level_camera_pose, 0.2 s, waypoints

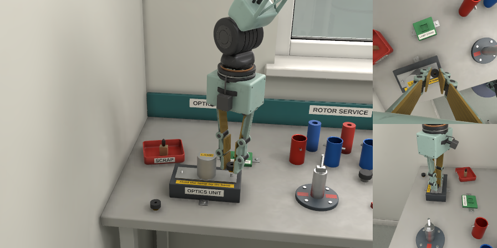R 116 650 1059, 0 100 0, 82 0 -57, 25. Base. Camera 745, 0 46 89, 100 0 0
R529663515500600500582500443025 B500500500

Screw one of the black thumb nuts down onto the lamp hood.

R529666515500600500580500441019 B499500500
